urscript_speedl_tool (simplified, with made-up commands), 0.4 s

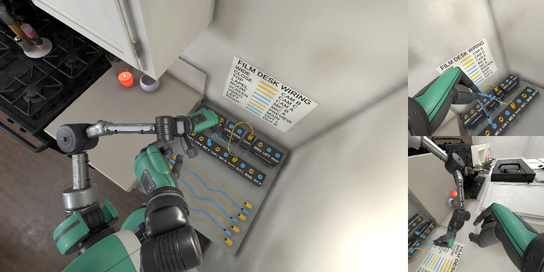R -35 445 123, 39 67 64, -85 -1 52, 10, tips 15 29 125, 15 65 125, 6 44 74, -10 40 66, -21 39 60. L 101 680 280, 42 91 2, -73 35 -58, 0, tips 9 -42 125, 17 -46 124, 6 -45 63, -10 -43 56, -22 -42 51. Base. Camera 1028, 8 93 36, 100 -8 0

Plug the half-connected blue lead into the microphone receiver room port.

right: speedl(in_tool([0.000, 0.000, 0.000, 0.00, 0.00, 0.00]), a=5)
right: rq_move(229)
right: set_thumb([0.000, 0.000, 0.000])
right: set_index([0.000, 0.000, 0.000])
right: set_middle([0.000, 0.000, 0.000])
right: set_ring([0.000, 0.000, 0.000])
right: set_little([0.000, 0.000, 0.000])
left: speedl(in_tool([0.057, 0.017, -0.007, -0.01, 0.16, -0.02]), a=5)
left: rq_move(255)
left: set_thumb([0.000, 0.000, 0.000])
left: set_index([0.000, 0.000, 0.000])
left: set_middle([0.000, 0.000, 0.000])
left: set_ring([0.000, 0.000, 0.000])
left: set_little([0.000, 0.000, 0.000])
set_base([0.000, 0.000, 0.000])
